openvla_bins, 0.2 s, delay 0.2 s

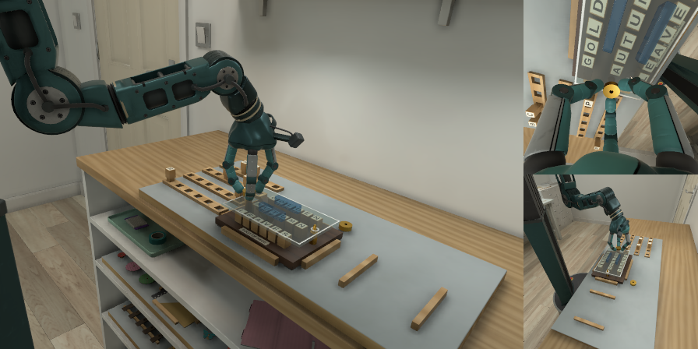R -25 29 766, -6 93 37, -83 16 -53, 27, tips 0 -22 152, 19 11 153, -19 11 153. Base. Camera 402, 6 -93 -37

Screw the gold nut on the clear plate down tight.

127 129 128 131 60 100 53 128 128 128 128 128 128 128 128 128 128 128 128
